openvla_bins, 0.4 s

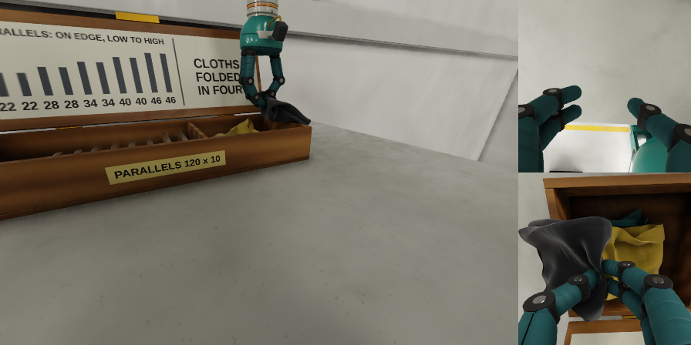R 4 -159 468, -1 92 40, -88 18 -43, 0, tips 0 -13 145, 12 4 146, -12 4 147. L -379 -8 -46, 0 91 42, 88 -20 43, 49, tips 0 33 145, 12 -32 147, -12 -33 146. Base. Head -28 24. Camera 160, 0 -91 -41

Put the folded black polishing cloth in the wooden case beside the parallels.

119 133 126 128 128 128 0 128 128 128 128 128 128 128 128 128 128 128 128 128 128 128 100 128 128 128 128 128 128 128 128 128 128 128 128 128 128
